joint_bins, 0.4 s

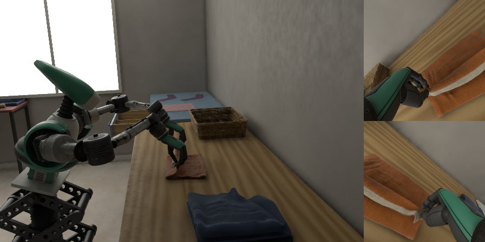R joints 118 44 -91 107 63 -80 69, 612 -118 854, -1 -2 -100, 100 -7 0, 0, tips 17 45 122, 19 60 126, 4 55 124, -13 51 121, -28 53 109. L joints 120 45 -93 104 67 -73 59, 625 124 855, -1 1 -100, -100 6 1, 0, tips 16 -44 121, 22 -60 125, 4 -60 125, -12 -54 122, -28 -56 109. Torso joints 99. Base. Camera 552 -1540 1393, 6 97 -24, 100 -7 -4

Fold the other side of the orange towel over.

119 120 125 107 122 140 120 0 128 128 128 128 128 128 128 128 128 128 128 128 128 128 128 120 117 125 106 123 139 121 0 128 128 128 128 128 128 128 128 128 128 128 128 128 128 128 128 128 128 128
